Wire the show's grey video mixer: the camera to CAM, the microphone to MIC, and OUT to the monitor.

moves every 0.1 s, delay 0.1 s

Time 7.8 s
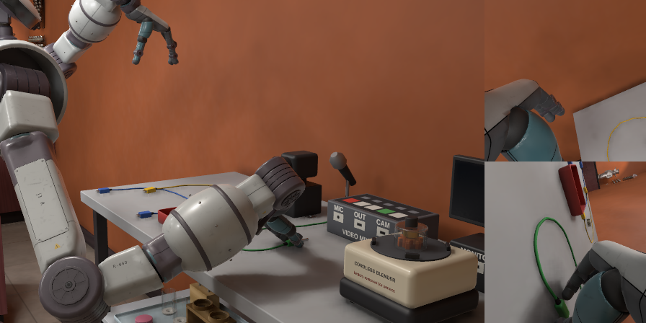C511 R527611585553576538446495584015t518533653i523583654m508554593e422611508 L431508720499600499427499432119t521514652i530370654m506370654e338513766

Rt504499501
hold
Rt504500501
R501504500t503502500i500497500
R501502500t504505499i501495499m500500499
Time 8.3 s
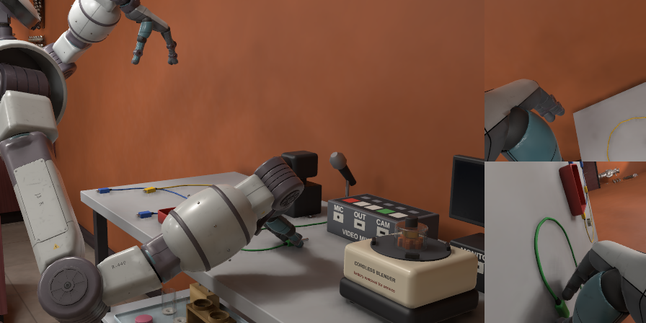C511 R527611585553576538447495584015t518533653i523583655m508554593e422611508 L431508720499600499427499431119t522514652i530370654m506370654e338513766

R501501500t504512497i502489497m500500496
Rt504518496i503483496
R500498500i502487497m500500496
R500495500m500500496
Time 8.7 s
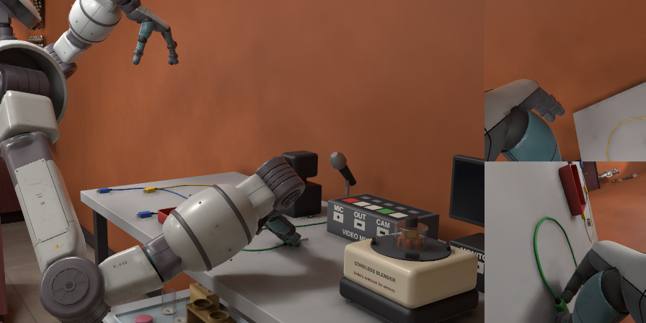C511 R527610585552576538446495584000t521544651i524574653m508554589e422611507 L431509720499600499427499431119t522514652i530370654m506370654e338513766

R500488500m500500496
R500481500t501505499i500495499m500500496
R500478500t501502500i500498500m500500496
R500478500m500500496
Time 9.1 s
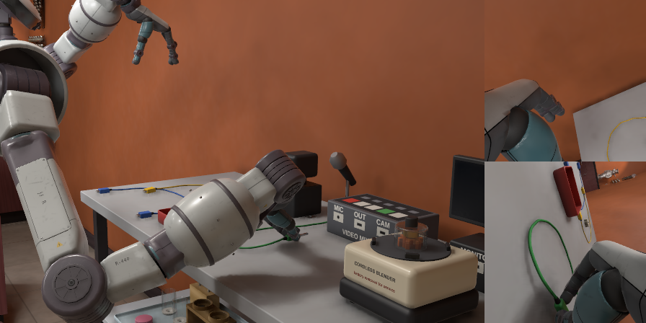C511 R528604585552576538446495584001t521543652i524574653m509554584e425608506 L431508720499600499427499431119t522514652i530370654m506370654e338513766

R500485500t501504499i501496499m500500496
Rm500501497
hold
Rt500504499i500496499m500501499
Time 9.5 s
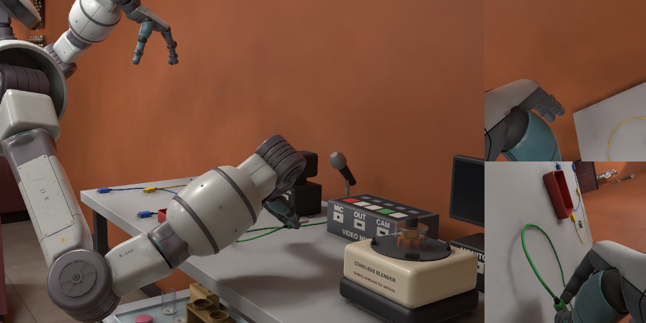C511 R527599585552576538446495584001t521543652i524575654m509555579e427607506 L431509720499600499427499431119t521514652i530370654m506370654e338513766

R501499501
R509489510
R519477522
R523472527
